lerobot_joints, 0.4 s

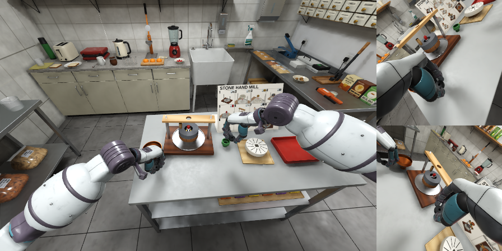R joints 50 60 -45 124 62 -65 14, 572 -203 187, -1 0 -100, 78 63 0, 20, tips 22 37 153, 34 78 155, 9 77 154. L joints 19 47 -29 133 34 -73 22, 480 158 73, 0 0 -100, -87 49 0, 19, tips 22 -36 153, 34 -76 155, 8 -75 154. Torso joints 553. Base. Head 1 44. Camera 130 1 687, 72 1 -69, 1 -100 0
{"right_j1.pos": 50.1, "right_j2.pos": 60.4, "right_j3.pos": -44.6, "right_j4.pos": 123.7, "right_j5.pos": 62.5, "right_j6.pos": -65.4, "right_j7.pos": 14.0, "right_grip.pos": 16, "right_thumb_x.pos": 21.7, "right_thumb_y.pos": 37.5, "right_thumb_z.pos": 153.1, "right_index_x.pos": 34.1, "right_index_y.pos": 77.8, "right_index_z.pos": 154.8, "right_middle_x.pos": 9.2, "right_middle_y.pos": 77.1, "right_middle_z.pos": 154.2, "left_j1.pos": 19.4, "left_j2.pos": 47.1, "left_j3.pos": -29.4, "left_j4.pos": 132.9, "left_j5.pos": 34.3, "left_j6.pos": -72.7, "left_j7.pos": 21.9, "left_grip.pos": 16, "left_thumb_x.pos": 21.7, "left_thumb_y.pos": -36.2, "left_thumb_z.pos": 152.7, "left_index_x.pos": 33.6, "left_index_y.pos": -75.6, "left_index_z.pos": 154.8, "left_middle_x.pos": 8.4, "left_middle_y.pos": -74.8, "left_middle_z.pos": 153.7, "t1.pos": 553.2, "forward.pos": 0.0, "left.pos": 0.0, "turn_left.pos": 0.0, "pan.pos": 0.5, "tilt.pos": 43.9}

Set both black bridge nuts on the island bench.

{"right_j1.pos": 41.9, "right_j2.pos": 62.0, "right_j3.pos": -47.0, "right_j4.pos": 124.4, "right_j5.pos": 50.3, "right_j6.pos": -59.8, "right_j7.pos": 23.9, "right_grip.pos": 4, "right_thumb_x.pos": 23.4, "right_thumb_y.pos": 55.9, "right_thumb_z.pos": 147.5, "right_index_x.pos": 32.6, "right_index_y.pos": 69.2, "right_index_z.pos": 152.3, "right_middle_x.pos": 8.8, "right_middle_y.pos": 68.8, "right_middle_z.pos": 150.8, "left_j1.pos": 15.8, "left_j2.pos": 46.3, "left_j3.pos": -31.1, "left_j4.pos": 128.9, "left_j5.pos": 30.6, "left_j6.pos": -66.7, "left_j7.pos": 19.8, "left_grip.pos": 3, "left_thumb_x.pos": 22.5, "left_thumb_y.pos": -48.7, "left_thumb_z.pos": 149.6, "left_index_x.pos": 32.6, "left_index_y.pos": -66.5, "left_index_z.pos": 151.6, "left_middle_x.pos": 8.4, "left_middle_y.pos": -69.8, "left_middle_z.pos": 151.6, "t1.pos": 553.6, "forward.pos": -0.1, "left.pos": 0.0, "turn_left.pos": 0.0, "pan.pos": 0.5, "tilt.pos": 43.9}
